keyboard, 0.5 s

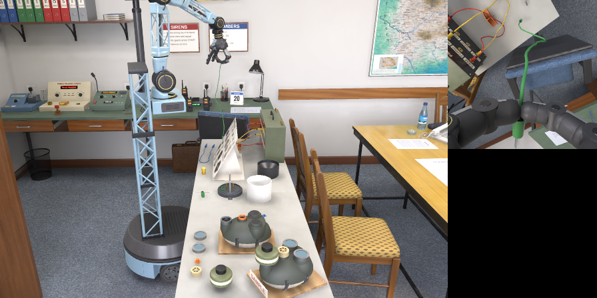R -16 435 2769, 13 98 13, -77 1 64, 0, tips 0 -14 159, 30 114 165, 0 8 160, -30 115 165. Camera 1024, -1 36 93, 100 2 0

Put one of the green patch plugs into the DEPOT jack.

> a26 f119 s53 k3 q3 j2 index 0 2 -1 ring 0 2 -1
